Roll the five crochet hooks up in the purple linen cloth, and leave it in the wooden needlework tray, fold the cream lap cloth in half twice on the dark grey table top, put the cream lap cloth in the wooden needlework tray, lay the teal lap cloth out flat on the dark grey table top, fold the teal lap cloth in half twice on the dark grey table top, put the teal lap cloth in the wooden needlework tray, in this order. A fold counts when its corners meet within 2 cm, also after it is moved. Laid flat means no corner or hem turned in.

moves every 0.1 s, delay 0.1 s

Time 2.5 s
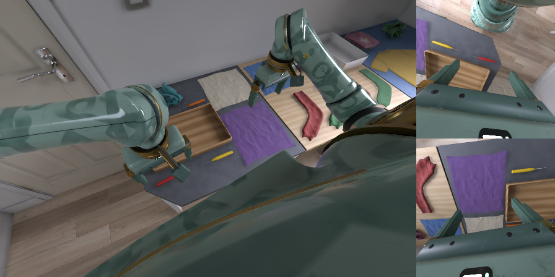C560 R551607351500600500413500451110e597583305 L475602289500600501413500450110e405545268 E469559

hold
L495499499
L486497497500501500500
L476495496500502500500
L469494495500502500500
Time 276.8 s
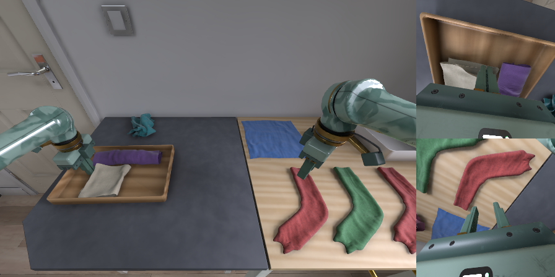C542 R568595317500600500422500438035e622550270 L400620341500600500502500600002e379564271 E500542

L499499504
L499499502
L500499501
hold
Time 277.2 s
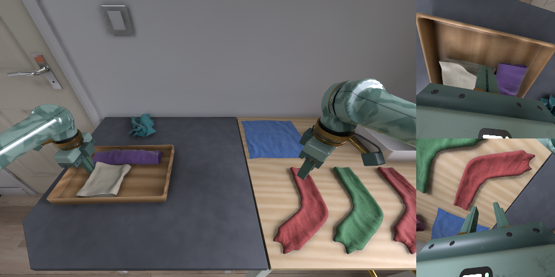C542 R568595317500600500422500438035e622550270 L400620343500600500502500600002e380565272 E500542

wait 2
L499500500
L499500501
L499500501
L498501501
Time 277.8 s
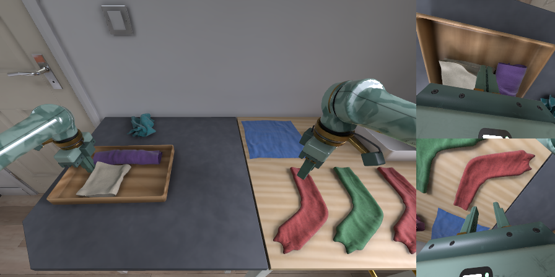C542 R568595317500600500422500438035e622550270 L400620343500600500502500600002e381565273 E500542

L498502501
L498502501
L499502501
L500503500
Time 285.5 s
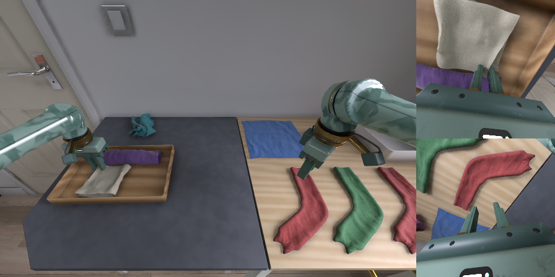C542 R568595317500600500422500438035e622550270 L405621346500600500400500502014e382561277 E500542

L501499499500500500495
L501499500
L501499500
hold
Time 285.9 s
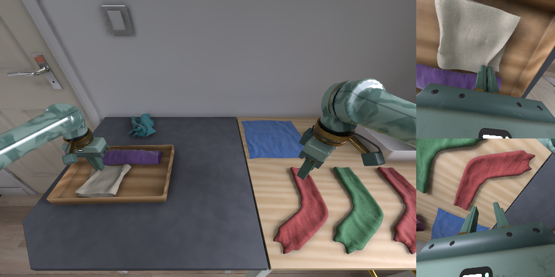C542 R568595317500600500422500438035e622550270 L405621346500600500400500502002e382561277 E500542

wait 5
L498499499
L497499499
L497499498
L497499499
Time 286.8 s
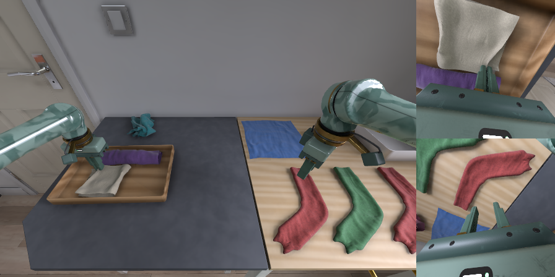C542 R568595317500600500422500438035e622550270 L405621346500600500400500502002e382561276 E500542

L496499499
L496499499
L496500499
L496500499
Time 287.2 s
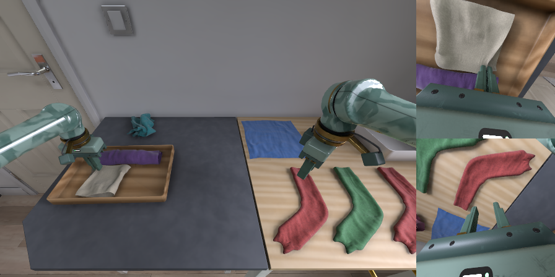C542 R568595317500600500422500438035e622550270 L403620345500600500400500502002e382561276 E500542

L496500499
L497500499
L498500499
hold
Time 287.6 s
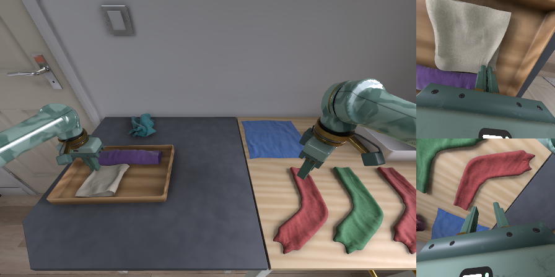C542 R568595317500600500422500438035e622550270 L402621345500600500400500502002e381561275 E500542

hold
hold
L498500500500500499510
L496499500
L497499499500500500500
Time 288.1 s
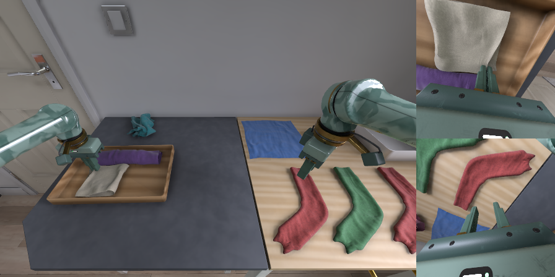C542 R568595317500600500422500438035e622550270 L401621345500600500400500502011e381561275 E500542

hold
L500500500
hold
hold
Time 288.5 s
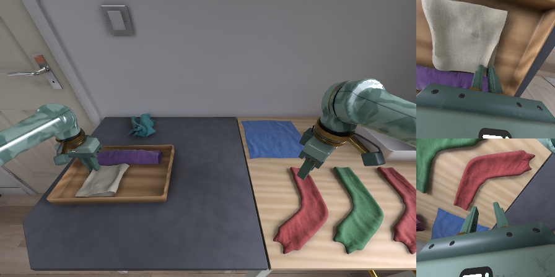C542 R568595317500600500422500438035e622550270 L401621345500600500400500502012e381561275 E500542

L500499499
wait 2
L499497500
L498495500500500500511
L497492500
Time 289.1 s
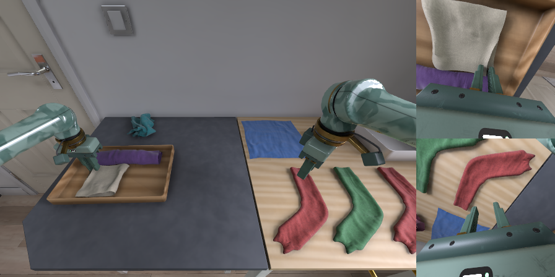C542 R568595317500600500422500438035e622550270 L400620345500600500400500502012e381561275 E500542

L497490499500500500528
L498489499
L499490500500500500512
L499492500
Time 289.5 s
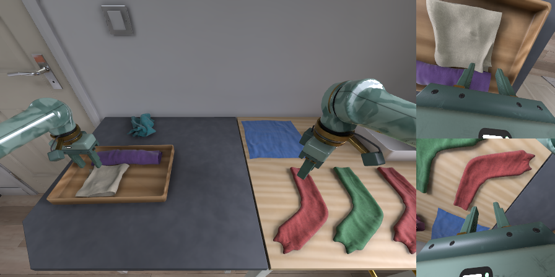C542 R568595317500600500422500438035e622550270 L399616345500600500400500502059e380559275 E500542

L499493500
hold
L500498499
hold
